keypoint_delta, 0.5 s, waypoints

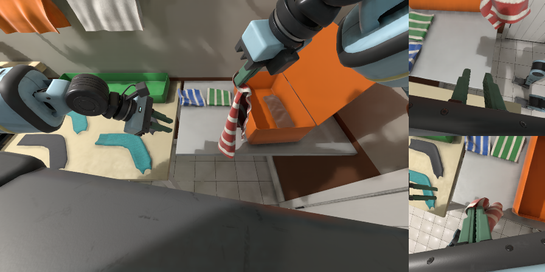R 86 194 283, -29 90 32, 86 11 49, 2. L -120 360 274, 64 75 17, 2 20 -98, 23. Base. Head 9 57. Camera 1301, 0 84 54, 100 0 0

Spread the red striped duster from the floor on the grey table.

R500500500503501503496500498 L499500500501499501501499501 B560510501
